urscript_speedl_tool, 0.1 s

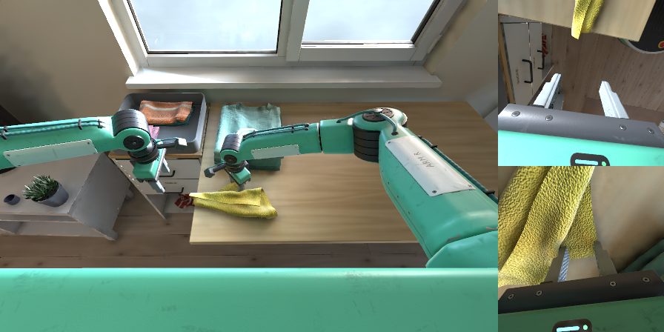R -46 694 410, 0 100 0, -62 0 78, 39. L -261 543 338, -1 100 1, 1 1 -100, 61. Base. Head 0 54. Camera 1459, 0 81 58, 100 0 0

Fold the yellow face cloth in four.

speedl(in_tool([0.001, 0.003, -0.012, 0.00, 0.00, 0.00]), a=5) # right
rq_move(164) # right
speedl(in_tool([0.000, 0.000, 0.000, 0.00, 0.00, 0.00]), a=5) # left
rq_move(114) # left
set_base([0.000, 0.000, 0.00])
set_head([0.00, 0.00])
